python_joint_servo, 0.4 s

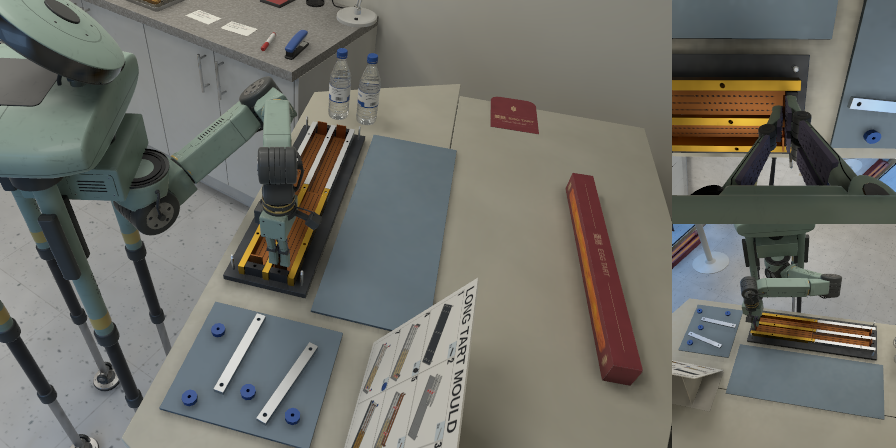R joints -45 111 62 123 57 101 -71, 535 -132 79, 0 1 -100, -26 -97 -1, 2. Torso joints 605. Base. Camera 598 -910 933, 5 72 -69, 100 -1 5
arm.servo_j([-0.793, 1.932, 1.074, 2.147, 0.995, 1.758, -1.240])
arm.gripper.move(0.002)
torso.move(0.605)
base.move(0.000, 0.000, 0.000)

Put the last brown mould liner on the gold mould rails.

arm.servo_j([-0.797, 1.921, 1.092, 2.167, 1.013, 1.742, -1.244])
arm.gripper.move(0.000)
